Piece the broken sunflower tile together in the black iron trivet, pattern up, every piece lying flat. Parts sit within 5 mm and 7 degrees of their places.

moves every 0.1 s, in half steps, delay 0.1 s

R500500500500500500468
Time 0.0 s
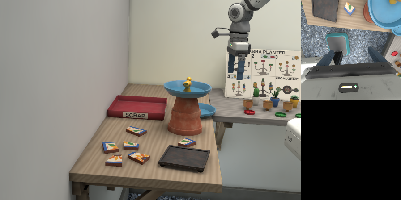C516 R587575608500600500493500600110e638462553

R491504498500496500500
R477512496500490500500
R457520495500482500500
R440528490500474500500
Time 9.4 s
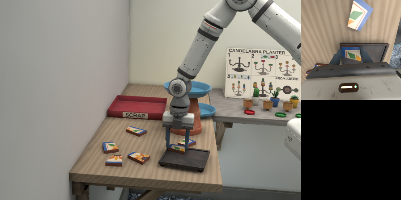C516 R534639586500600499598500482057e577500569

hold
hold
hold
hold
R500482500
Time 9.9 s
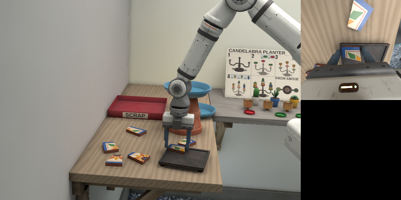C516 R534639586500600499598500482067e576500569

R499466504
R486456520500490500500
R470460538500476500500
R453474557500464500500
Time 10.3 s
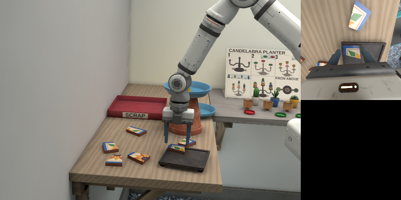C516 R533635586500600499598500482067e579497569

R444488571500456500500
R438496578500452500500
R437500580500450500500
R438500578502450501500
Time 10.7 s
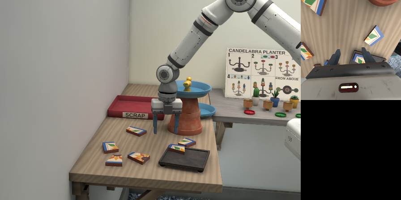C516 R523630599500600499600500510067e577502575

R438500578502450501500
R438500578502452501500
R438500578500452500500
R440502575500452500500
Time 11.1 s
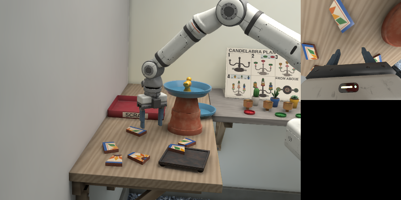C516 R508630618500600500587500549067e573515583

R443506570502456501500
R452514559502464501500
R464524545500472503500
R478530526500482503500
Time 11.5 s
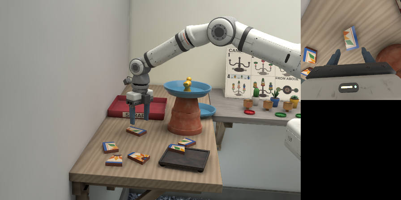C516 R497631633501600500568500573067e568533589

R490528512502492501500
R496516505
hold
hold
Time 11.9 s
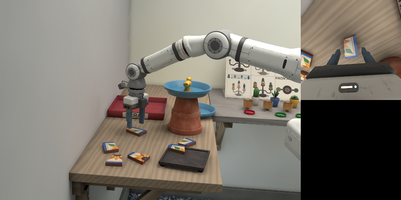C516 R494637636500600500561500579067e566542591

R500498500500500500500
hold
hold
R500510500
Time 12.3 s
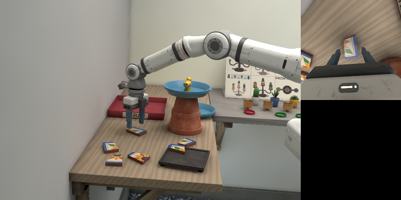C516 R494637636500600500561500579067e566543591

R500522500
R500528500
R500524500500500500490
R500514500
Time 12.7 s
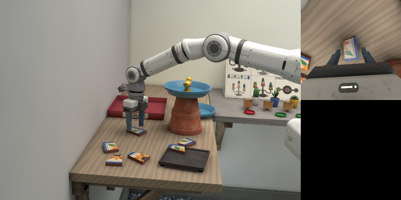C516 R493640636500600500561500579067e566545592

R500508500
hold
hold
R501498498500500500481
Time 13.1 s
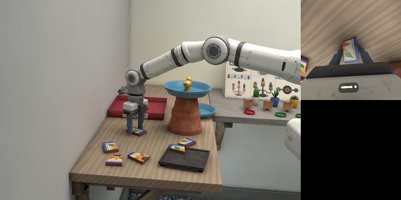C516 R493643636500600500561500579057e566547592

hold
hold
hold
hold
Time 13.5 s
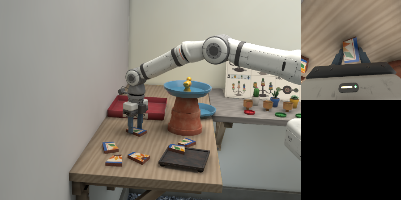C516 R493643636500600500561500579047e566547592

hold
R500482500
R501464498
R509442492500498500500
R520434480
R542446457500494500500
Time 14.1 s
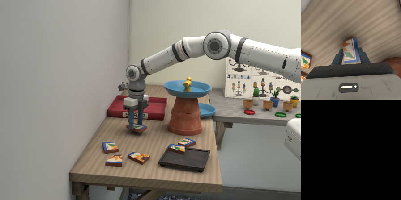C516 R494636636500600500561500579047e567541591

R566468435500490500500
R579484423500488500500
R582492420498488499500
R582500420498488499500
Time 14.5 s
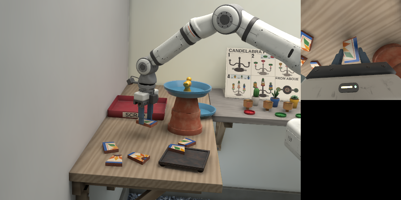C516 R506628624499600501556500583047e572517585

R582500420498488499500
R582498420498488499500
R582498420498488499500
R582500420500488497500
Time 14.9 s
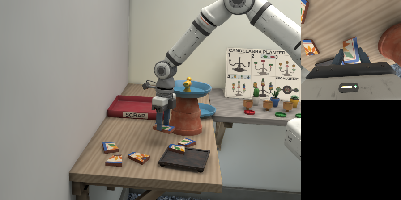C516 R523628607499600500549500587047e579502577

R580500419500490497500
R576500423500490500500
R571502429500490500500
R562508440498490499500
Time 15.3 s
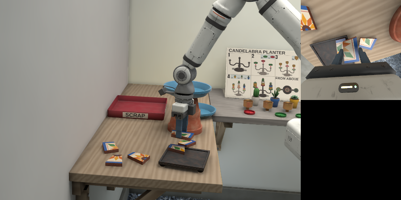C516 R540628590500600500541500591047e585491569

R549516452498492499500
R532524469
R517524483500498500500
R508516494
